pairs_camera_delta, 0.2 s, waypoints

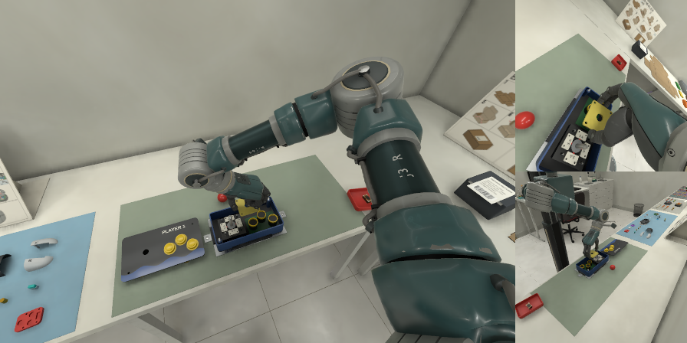R -29 88 613, 0 70 72, 94 -25 25, 52, tips 15 13 125, 24 80 125, 7 80 125, -10 42 57, -22 41 52. Base. Head -20 46. Camera 608, 0 -70 -72

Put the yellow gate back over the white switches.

position x=-30 y=+6 z=-13 rotation rx=+0.0 ry=+0.3 rz=+0.4 grip=-15 thumb thumb_x=+1 thumb_y=+8 thumb_z=-1 index index_x=-1 index_y=-4 index_z=-1 middle middle_x=+0 middle_y=-4 middle_z=-1 ring ring_x=+0 ring_y=+0 ring_z=+0 little little_x=+1 little_y=-1 little_z=+1 | base forward=+0 left=+0 turn_left=+0.0
